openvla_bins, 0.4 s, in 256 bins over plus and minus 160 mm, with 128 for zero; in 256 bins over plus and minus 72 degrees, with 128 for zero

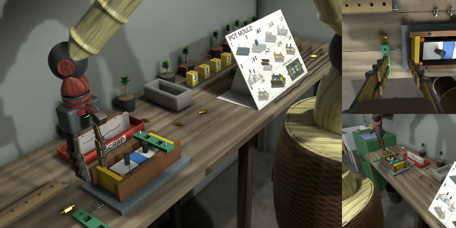R -196 128 933, 8 87 49, 65 -42 63, 50. Camera 693, -7 -87 -49

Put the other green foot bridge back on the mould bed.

113 173 118 128 128 128 96
